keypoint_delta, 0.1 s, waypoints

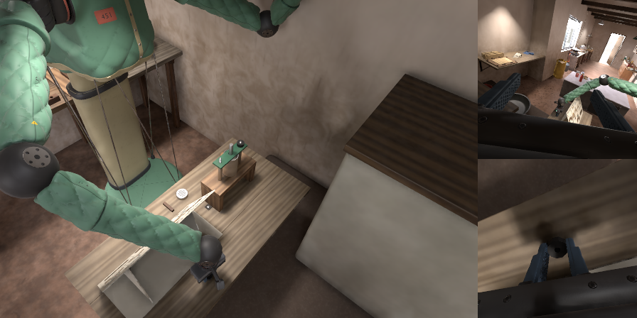R -41 1066 371, 0 100 1, -74 0 -67, 28. L 293 229 1035, -22 7 -97, -98 0 22, 110. Camera 1084, 5 76 65, 100 -6 0

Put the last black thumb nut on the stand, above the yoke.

R501442508477500484521500517 L500500500501501500501500500
